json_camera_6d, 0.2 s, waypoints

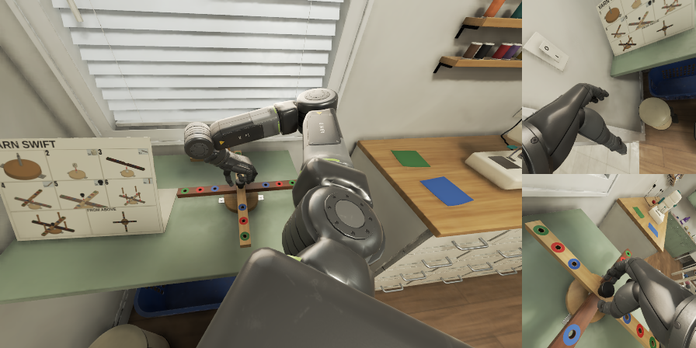R -73 24 638, -5 72 69, 92 -23 30, 42, tips 15 18 124, 24 75 126, 6 75 125, -10 40 66, -21 39 59. L -494 347 101, -3 72 69, 61 56 -56, 96, tips 15 12 123, 21 -106 124, 4 -106 125, -13 -107 122, -28 -104 102. Base. Head -62 43. Camera 1382, 4 -72 -69
{"right": {"position": [-0.073, 0.024, 0.638], "rotation": [-0.378, -0.651, 0.658, 0.925, -0.230, 0.303], "gripper": 0.042, "thumb": [0.015, 0.018, 0.124], "index": [0.024, 0.075, 0.126], "middle": [0.006, 0.075, 0.125], "ring": [-0.010, 0.040, 0.066], "little": [-0.021, 0.039, 0.059]}, "left": {"position": [-0.494, 0.347, 0.101], "rotation": [0.794, -0.400, 0.458, 0.607, 0.565, -0.559], "gripper": 0.096, "thumb": [0.015, 0.012, 0.123], "index": [0.021, -0.106, 0.124], "middle": [0.004, -0.106, 0.125], "ring": [-0.013, -0.107, 0.122], "little": [-0.028, -0.104, 0.102]}, "base": [0.000, 0.000, 0.000], "head": [-1.091, 0.742]}

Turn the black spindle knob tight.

{"right": {"position": [-0.072, 0.025, 0.638], "rotation": [-0.962, -0.216, 0.166, 0.269, -0.660, 0.702], "gripper": 0.041, "thumb": [0.015, 0.018, 0.124], "index": [0.024, 0.075, 0.126], "middle": [0.006, 0.076, 0.125], "ring": [-0.010, 0.039, 0.066], "little": [-0.021, 0.040, 0.059]}, "left": {"position": [-0.493, 0.346, 0.101], "rotation": [0.795, -0.397, 0.459, 0.606, 0.564, -0.561], "gripper": 0.096, "thumb": [0.015, 0.012, 0.123], "index": [0.021, -0.106, 0.124], "middle": [0.004, -0.106, 0.125], "ring": [-0.013, -0.107, 0.122], "little": [-0.028, -0.104, 0.102]}, "base": [0.000, 0.000, 0.000], "head": [-1.090, 0.742]}
